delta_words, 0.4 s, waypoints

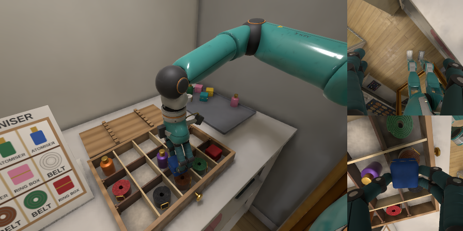R 3 373 299, 4 100 -8, 47 -9 -88, 41, tips 0 -30 145, 12 29 147, -12 29 146. L -154 261 -149, -1 100 0, 17 0 99, 126, tips 0 75 145, 12 -74 147, -12 -74 147. Base. Camera 1323, -1 58 81, 100 2 0

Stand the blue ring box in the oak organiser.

R left 107 down 5 near 116 tipaway 3 ccw 12 tipleft 3 close 14t500510498i500491498m500491498 L right 0 tipaway 0 B500500500
